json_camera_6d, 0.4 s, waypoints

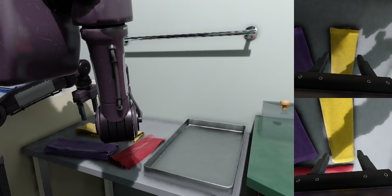R -99 78 899, 10 93 37, 43 -37 82, 70. L -251 69 963, 10 93 36, 44 -37 82, 70. Base. Camera 1104, -4 -97 -25
{"right": {"position": [-0.099, 0.078, 0.899], "rotation": [-0.894, -0.073, 0.441, 0.435, -0.373, 0.820], "gripper": 0.070}, "left": {"position": [-0.251, 0.069, 0.963], "rotation": [-0.893, -0.077, 0.444, 0.439, -0.369, 0.819], "gripper": 0.070}, "base": [0.000, 0.000, 0.000]}

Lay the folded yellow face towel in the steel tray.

{"right": {"position": [-0.092, 0.103, 0.915], "rotation": [-0.895, -0.075, 0.441, 0.444, -0.261, 0.857], "gripper": 0.064}, "left": {"position": [-0.246, 0.093, 0.984], "rotation": [-0.893, -0.077, 0.444, 0.448, -0.257, 0.856], "gripper": 0.064}, "base": [0.000, 0.000, 0.000]}
